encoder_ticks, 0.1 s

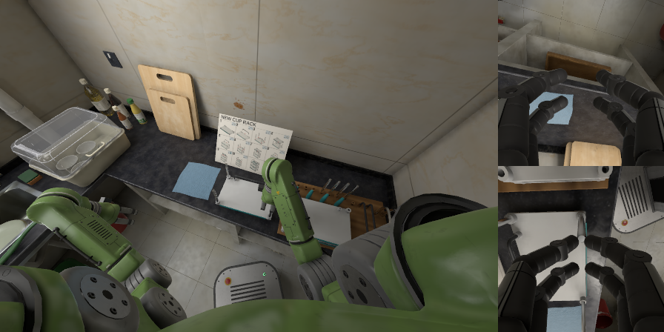R joints -11 -38 64 88 117 151 -26, 371 -141 179, 0 0 -100, -90 43 0, 5, tips 18 -10 147, 18 12 146, -18 12 146, -18 -10 147. L joints 44 -9 39 93 125 157 -31, 397 436 205, 22 -6 -97, 26 96 0, 32, tips 18 24 146, 18 -24 147, -18 -24 147, -18 24 147. Torso joints 799. Base. Camera 104 -10 858, 57 -9 -81, -16 -99 0
1925,1614,2777,3050,3382,3771,1748,5,18,-10,147,18,12,146,-18,12,146,-18,-10,147,2548,1946,2490,3111,3466,3833,1697,32,18,24,146,18,-24,147,-18,-24,147,-18,24,147,799,0,0,2048

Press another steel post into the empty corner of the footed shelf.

1925,1615,2774,3051,3383,3769,1749,0,18,-5,147,18,7,146,-18,8,146,-18,-5,147,2548,1946,2490,3111,3466,3834,1697,32,18,24,147,18,-24,147,-18,-24,147,-18,24,147,799,0,0,2048
